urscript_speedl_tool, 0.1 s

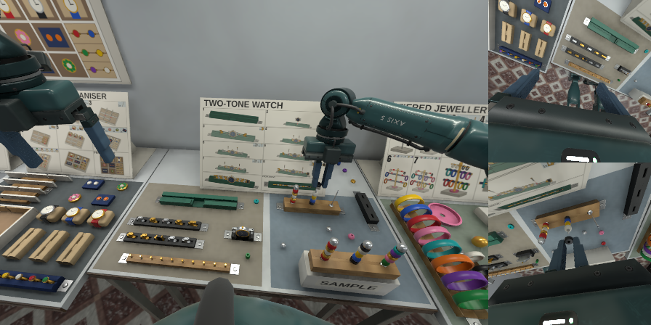R 205 370 359, -3 97 -25, 99 0 -11, 15. L -300 203 257, 0 100 1, 99 0 11, 110. Base. Camera 492, 0 64 77, 100 0 0

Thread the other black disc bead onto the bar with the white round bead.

speedl(in_tool([0.017, 0.005, 0.041, 0.00, 0.00, 0.00]), a=5) # right
rq_move(228) # right
speedl(in_tool([0.000, 0.000, 0.000, 0.00, 0.00, 0.00]), a=5) # left
rq_move(0) # left
set_base([0.000, 0.000, 0.00])
